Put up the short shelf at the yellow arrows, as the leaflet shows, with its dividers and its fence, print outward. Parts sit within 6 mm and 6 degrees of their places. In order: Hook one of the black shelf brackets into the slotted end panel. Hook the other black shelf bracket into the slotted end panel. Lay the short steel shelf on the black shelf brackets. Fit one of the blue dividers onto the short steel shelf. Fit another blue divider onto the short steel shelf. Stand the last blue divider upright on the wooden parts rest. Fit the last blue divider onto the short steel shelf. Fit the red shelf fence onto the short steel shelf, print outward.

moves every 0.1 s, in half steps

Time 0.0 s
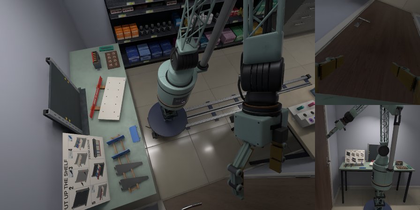C563 R584632250516565426590522538176e547507405

hold
B500503500
B500509500
B500519500
B500529500
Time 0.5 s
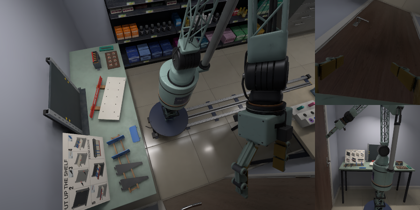C563 R589632251516565426590522539176e550507406

B500539500
B500547500
B500554500
B500559500
B500564500
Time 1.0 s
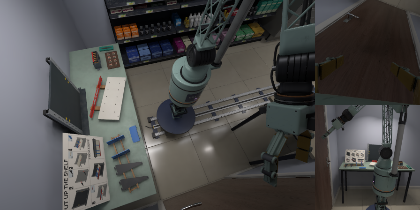C563 R614632259516565426590522539176e574507413

B500567500
B500568500
B500568500
B500566500
B500564500
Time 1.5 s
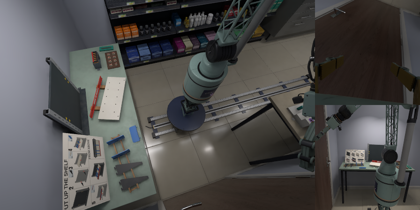C563 R644632268516565426590522538176e607507423

B500559500
B500553500
B500546500
B500538500
B500529500
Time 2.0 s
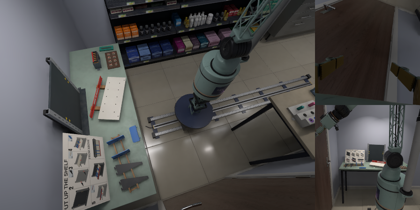C563 R671632277515565426590522538176e632507431

B500519500
B500510500
hold
hold
R482510498502500504460
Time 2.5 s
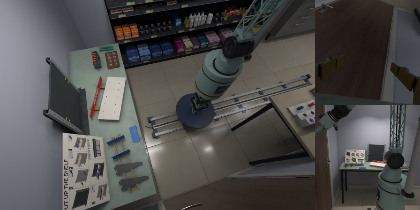C563 R674632278516565426590522538176e637507432

R464522496502498508460
R442538491506496513460
R424550489508494517460
R409562486509494520460
R399568487510496521460
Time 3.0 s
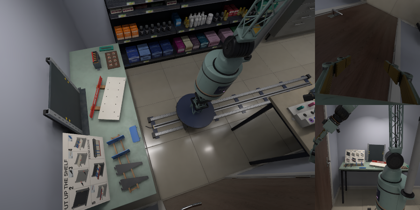C563 R657643275510571430584532544126e637508426

R394572486510496521460
R392574487512494522460
R392576487513494520468
R392576487511494519500
R393576488511492519500
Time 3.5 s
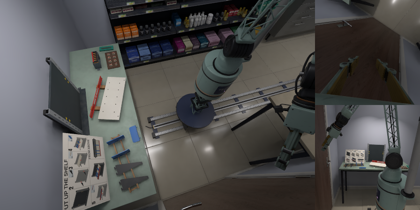C563 R634657272503578438575539553072e633510410

R392576490511492519500
R392574490512492518500
R392574490512492518500
R394574491514492516500
R396572492514490516500
